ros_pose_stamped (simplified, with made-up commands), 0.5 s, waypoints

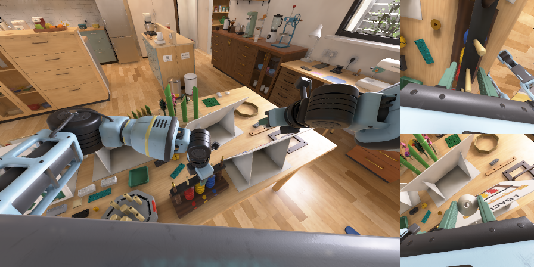R 488 -218 363, 66 10 -74, 15 -99 0, 42. L 372 21 155, 0 1 -100, -83 -55 0, 44. Base. Head 3 45. Camera 114 4 670, 70 4 -71, 5 -100 0
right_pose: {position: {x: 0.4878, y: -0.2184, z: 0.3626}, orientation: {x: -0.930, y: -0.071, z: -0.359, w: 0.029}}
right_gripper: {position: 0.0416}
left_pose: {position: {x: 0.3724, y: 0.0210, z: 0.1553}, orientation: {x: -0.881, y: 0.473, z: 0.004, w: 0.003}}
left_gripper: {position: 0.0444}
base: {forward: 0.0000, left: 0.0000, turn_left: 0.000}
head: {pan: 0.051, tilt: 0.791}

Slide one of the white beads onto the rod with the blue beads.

right_pose: {position: {x: 0.4310, y: -0.1285, z: 0.3430}, orientation: {x: -0.931, y: -0.163, z: -0.322, w: 0.051}}
right_gripper: {position: 0.0318}
left_pose: {position: {x: 0.3880, y: 0.0471, z: 0.2573}, orientation: {x: -0.903, y: 0.427, z: -0.047, w: -0.001}}
left_gripper: {position: 0.0574}
base: {forward: -0.0001, left: 0.0000, turn_left: 0.000}
head: {pan: 0.052, tilt: 0.788}
